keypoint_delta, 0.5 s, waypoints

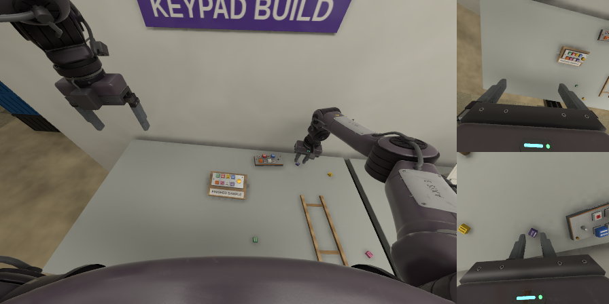R 378 656 464, 0 100 0, -97 0 26, 30. L -275 264 299, 0 100 0, 100 0 0, 110. Base. Head 0 51. Camera 696, 0 78 62, 100 0 0

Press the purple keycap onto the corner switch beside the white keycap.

R500527501486500475515501523 L500500500 B500500500
